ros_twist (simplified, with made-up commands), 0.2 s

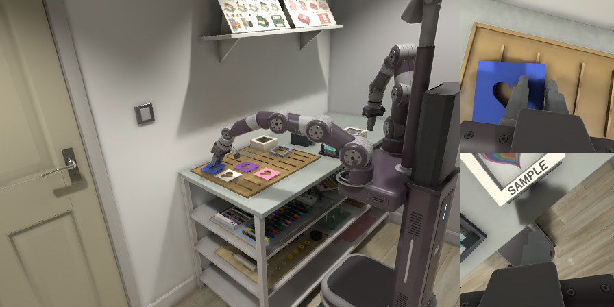R 270 -372 914, 9 -5 -99, -48 -88 0, 0. L 726 351 841, 56 3 -83, 6 -100 0, 26. Base. Camera -432 1190 1445, 72 -58 -37, -65 -75 -8

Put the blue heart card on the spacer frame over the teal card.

right_twist: {linear: {x: 0.000, y: 0.000, z: 0.000}, angular: {x: 0.00, y: 0.00, z: 0.00}}
right_gripper: {position: 0.000}
left_twist: {linear: {x: 0.000, y: 0.000, z: 0.000}, angular: {x: 0.00, y: 0.00, z: 0.00}}
left_gripper: {position: 0.025}
cmd_vel: {linear: {x: 0.000, y: 0.000}, angular: {z: 0.00}}
